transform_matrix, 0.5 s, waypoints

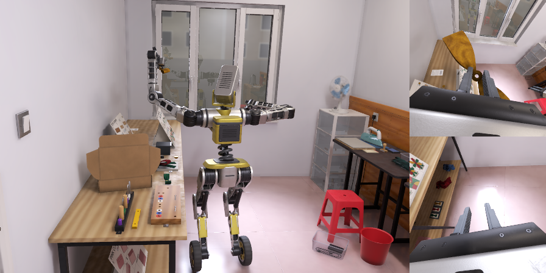R 465 -281 248, 70 12 -71, 17 -99 0, 32. L 476 373 654, 83 -34 -43, -38 -92 -1, 23. Base. Camera -2016 593 800, 94 -22 -26, -22 -98 3
right matrix: 0.698 0.168 0.696 0.465 0.118 -0.986 0.120 -0.281 0.706 -0.002 -0.708 0.248; gripper: 0.032
left matrix: 0.398 -0.385 0.833 0.476 -0.175 -0.923 -0.343 0.373 0.901 -0.009 -0.435 0.654; gripper: 0.023
base: 0.000 0.000 0.000

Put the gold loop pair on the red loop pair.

right matrix: 0.698 0.168 0.696 0.465 0.118 -0.986 0.120 -0.280 0.707 -0.001 -0.708 0.249
left matrix: 0.398 -0.385 0.833 0.475 -0.175 -0.923 -0.343 0.375 0.901 -0.009 -0.435 0.654; gripper: 0.000
base: 0.000 0.000 0.227
